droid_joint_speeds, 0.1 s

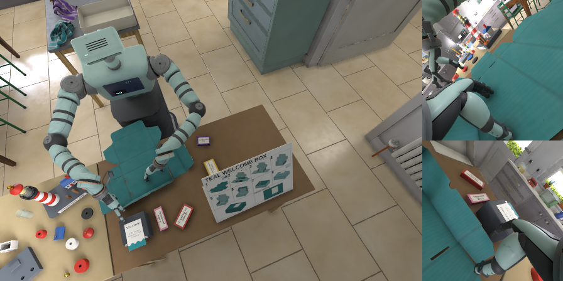R joints 89 44 -60 64 91 -73 38, 709 -146 852, -6 -4 -100, 93 37 -7, 81, tips 13 4 105, 18 74 105, -2 120 87. L joints 78 40 -55 81 106 -70 -8, 588 32 794, 2 -1 -100, -25 97 -2, 74, tips 11 3 105, 18 -83 105, 2 -85 106. Torso joints 136. Base. Camera 1029 251 1878, -44 10 -89, 29 96 -4

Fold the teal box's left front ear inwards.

[0.29, 0.28, 0.32, 0.53, -0.65, 0.57, 0.24, 0.65, 0.010, 0.130, -0.040, 0.000, -0.083, -0.019, -0.004, -0.016, -0.004, -0.06, 0.19, 0.18, 0.26, -0.01, 0.16, 0.02, 0.05, 0.000, 0.000, 0.000, 0.000, 0.000, 0.000, 0.000, 0.000, 0.000, -0.001, 0.000, 0.000, 0.00]
